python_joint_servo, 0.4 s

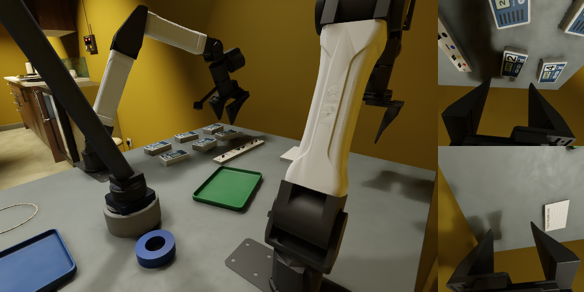R joints 0 24 75 80 87 1, 398 -292 922, 1 5 -100, 3 100 5, 75. L joints 21 27 81 49 94 5, 476 147 876, 38 -7 -92, 26 97 4, 75. Camera -170 -369 1094, 71 60 -36, 64 -77 -4
right.servo_j([-0.004, 0.418, 1.314, 1.395, 1.526, 0.025])
right.gripper.move(0.075)
left.servo_j([0.373, 0.474, 1.422, 0.858, 1.646, 0.089])
left.gripper.move(0.075)

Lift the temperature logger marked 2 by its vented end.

left.servo_j([0.388, 0.480, 1.422, 0.821, 1.655, 0.085])
